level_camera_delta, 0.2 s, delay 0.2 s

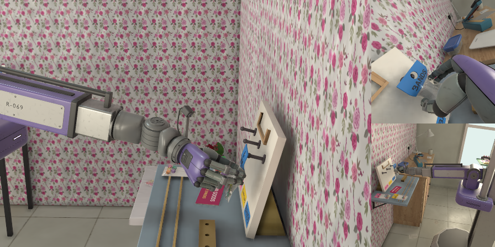R 115 421 1024, 94 34 -4, -4 1 -100, 41, tips 15 16 122, 24 71 123, 6 73 123, -9 31 76, -18 32 69. Base. Camera 552, 0 28 96, 100 0 0

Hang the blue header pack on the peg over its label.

R520506499500500500497t500502500i500499500m500499499r500500499l501501500 B500500500
